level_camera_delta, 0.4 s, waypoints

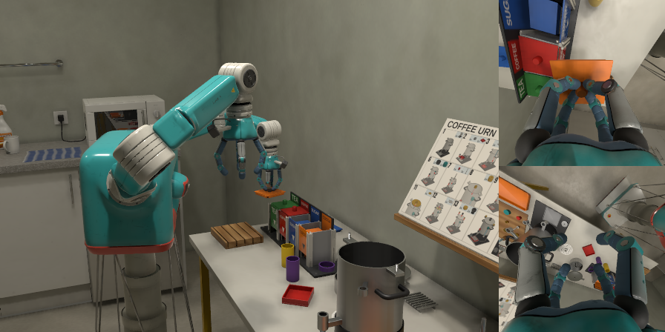R -27 305 1190, 1 100 0, -8 0 100, 60, tips 0 -37 123, 36 0 123, 0 36 123, -36 0 123. L 62 541 1837, 0 100 1, -19 1 -98, 12, tips 0 11 123, 12 0 122, 0 -14 123, -13 0 123. Base. Camera 784, -1 24 97, 100 2 0

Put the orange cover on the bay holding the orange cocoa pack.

R501501499500500500499t500500500i500500500m500500500r500500500 L502501498500500500488t499485491i482499489m496525484r526499483 B525506368
